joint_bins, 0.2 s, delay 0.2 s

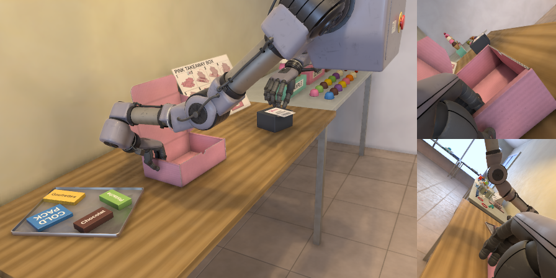R joints -32 81 135 116 -35 -69, 290 -240 981, 6 34 -94, 16 93 34, 34, tips 15 22 125, 23 71 126, 5 71 125, -13 72 122, -33 72 109. L joints 42 1 44 50 -90 -99, 572 132 835, 2 -22 -98, 11 97 -21, 5, tips 16 -44 120, 22 -64 128, 5 -65 129, -12 -66 125, -32 -66 111. Torso joints 518. Base. Camera -215 992 1387, 52 -77 -37, -84 -53 -6

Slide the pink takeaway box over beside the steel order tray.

130 126 128 126 126 130 92 128 128 128 128 128 128 128 128 128 128 128 128 128 128 128 130 128 126 128 129 127 0 128 128 128 128 128 128 128 128 128 128 128 128 128 128 128 128 128 128 128
